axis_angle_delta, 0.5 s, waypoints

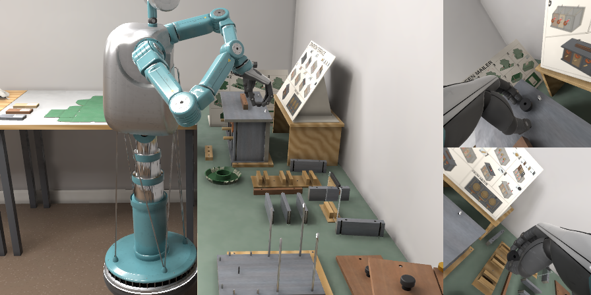R 460 -311 301, 1 0 -100, 100 -1 1, 19, tips 15 29 124, 23 63 125, 6 63 125. L 464 132 223, 19 -4 -98, -23 -97 -1, 44, tips 15 -17 124, 24 -76 125, 6 -77 125. Base. Camera 238 -2033 788, 5 93 -36, 100 -4 2

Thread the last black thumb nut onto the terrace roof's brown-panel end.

right position: 0.0 0.0 0.0; gripper: 0.4; thumb: 0.1 2.5 -0.9; index: -0.1 -1.3 -0.4; middle: 0.0 -1.2 -0.6
left position: 0.4 -0.1 0.0; rotation: 0.04 0.66 0.75 5.2; gripper: 4.5; thumb: 0.0 0.0 0.0; index: 0.0 0.0 0.0; middle: 0.0 -0.1 0.1
base: 0.0 0.0 0.0
